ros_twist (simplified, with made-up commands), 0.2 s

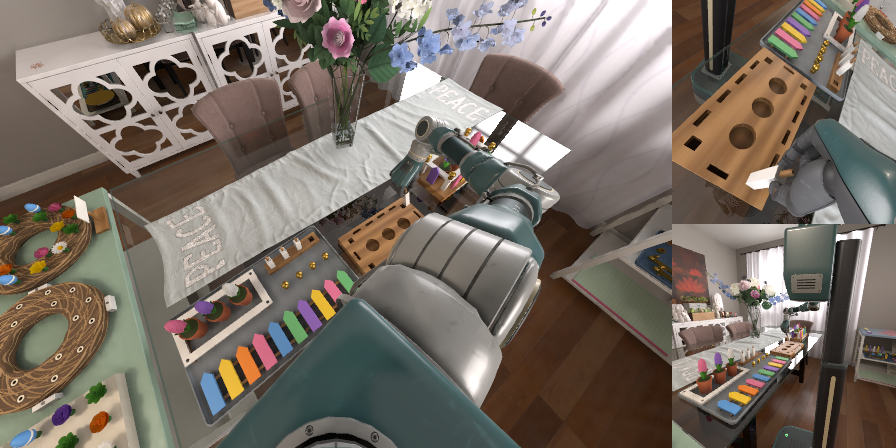R 264 -582 112, -12 -19 -97, 16 96 -21, 6, tips 15 31 124, 16 59 125, 6 45 62, -10 43 56, -22 42 51. Base. Head -46 60. Camera 97 -55 756, 34 -35 -87, -72 -69 0

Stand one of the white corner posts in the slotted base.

twist: {linear: {x: 0.008, y: 0.007, z: -0.046}, angular: {x: 0.00, y: 0.00, z: 0.00}}
gripper: {position: 0.000}
thumb: {thumb_x: 0.000, thumb_y: 0.000, thumb_z: 0.000}
index: {index_x: 0.000, index_y: 0.000, index_z: 0.000}
middle: {middle_x: 0.000, middle_y: 0.000, middle_z: 0.000}
ring: {ring_x: 0.000, ring_y: 0.000, ring_z: 0.000}
little: {little_x: 0.000, little_y: 0.000, little_z: 0.000}
cmd_vel: {linear: {x: 0.000, y: 0.000}, angular: {z: 0.00}}
head: {pan: 0.00, tilt: 0.00}
